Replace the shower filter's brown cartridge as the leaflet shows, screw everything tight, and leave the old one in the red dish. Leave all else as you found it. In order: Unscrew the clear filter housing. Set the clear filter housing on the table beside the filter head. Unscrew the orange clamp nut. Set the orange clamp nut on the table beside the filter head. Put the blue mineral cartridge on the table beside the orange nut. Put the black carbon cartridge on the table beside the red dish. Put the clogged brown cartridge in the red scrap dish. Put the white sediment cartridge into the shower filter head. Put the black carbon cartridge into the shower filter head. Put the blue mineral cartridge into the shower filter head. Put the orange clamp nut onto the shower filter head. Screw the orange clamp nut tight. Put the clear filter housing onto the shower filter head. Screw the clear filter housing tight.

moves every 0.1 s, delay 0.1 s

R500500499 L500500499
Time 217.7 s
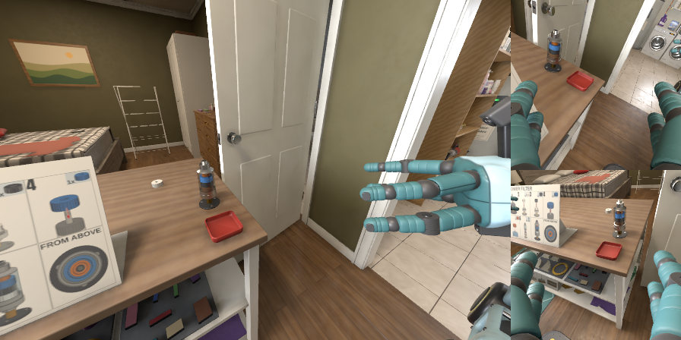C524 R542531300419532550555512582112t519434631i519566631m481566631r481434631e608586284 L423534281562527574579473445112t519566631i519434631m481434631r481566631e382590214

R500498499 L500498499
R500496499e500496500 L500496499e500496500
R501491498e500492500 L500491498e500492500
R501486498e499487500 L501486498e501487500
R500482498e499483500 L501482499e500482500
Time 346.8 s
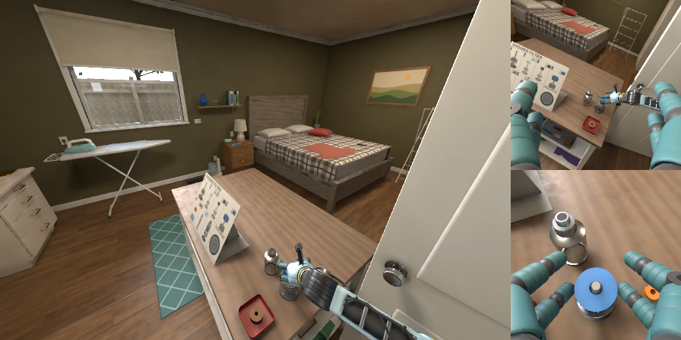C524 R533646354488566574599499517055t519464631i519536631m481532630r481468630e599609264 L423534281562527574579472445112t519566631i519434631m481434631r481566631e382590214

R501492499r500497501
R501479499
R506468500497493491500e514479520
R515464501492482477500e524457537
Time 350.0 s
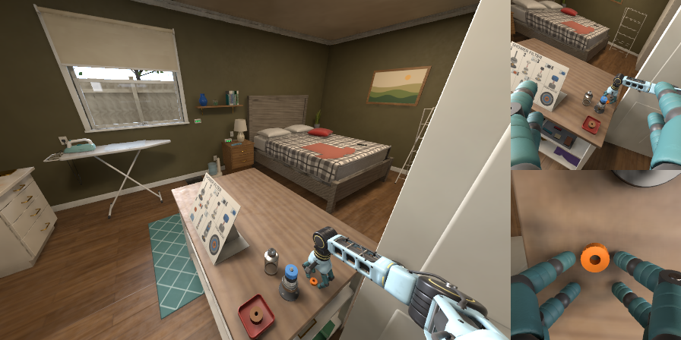C524 R564675362500600500438500579041t519471631i519528631m481528631r481472631e593598295 L423534280562527574579472445112t519566631i519434631m481434631r481566631e382590213

hold
hold
Rt500512500i500488500m500488500r500512500
hold
Rt500511500i500489500m500488500r500512500
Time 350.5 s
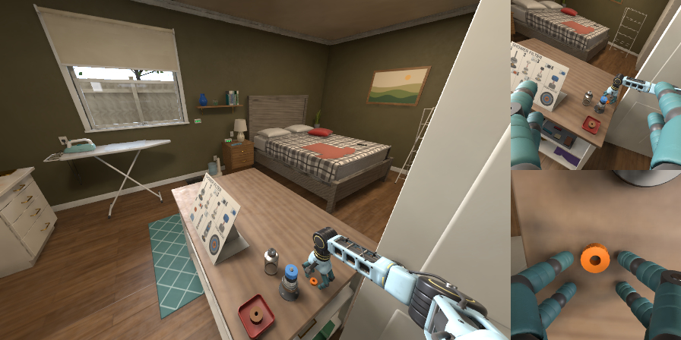C524 R564675362500600500438500579033t519476631i519525631m481525632r481475631e593598294 L423534280562527574579472445112t519566631i519434631m481434631r481566631e382590213

Rt500509497i500486496m500485495r500514496
Rt500519492i500471486m500472486r500527487
Rt500525487i500461477m500466478r500534479
R500492499500498500500t500521490i500466481m500479487r500522487
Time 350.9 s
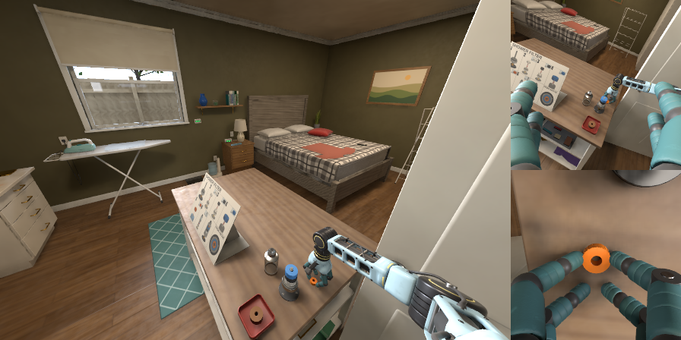C524 R564675362500600500438500579021t519482630i519519631m481505626r481494626e593598295 L423534280562527574579472445112t519566631i519434631m481434631r481566631e382590213

R499480499500495500500t500517493i500471487m500488494r500513494
R496470500500483500500t499511497i500480493m500496500r500504499
R491465501500464500500t499508498i500485495m500500501r500500501
R486463502500447500500t500509497i500482493m500498499r500503499
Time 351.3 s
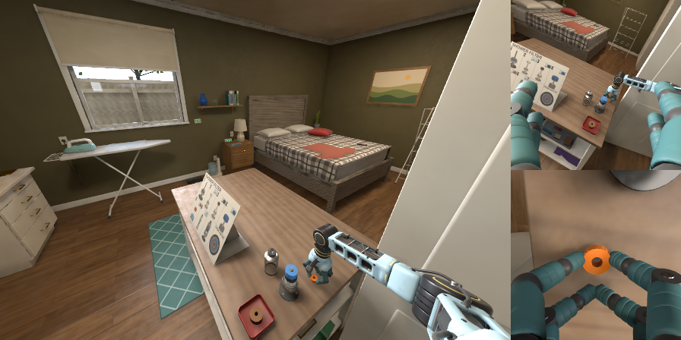C524 R563668362500600501429500571021t519482630i519520631m481506627r481493627e595594295 L423534280562527574579472445112t519566631i519434631m481434631r481566631e382590213

R483462501500437500500t500511497i500480493m500496498r500505498
R481462499499434500500t500512496i500480492m500495497r500506497
R480462497499434500500i500479492m500494497r500506497
R480462494499434500500t500513496r500507497
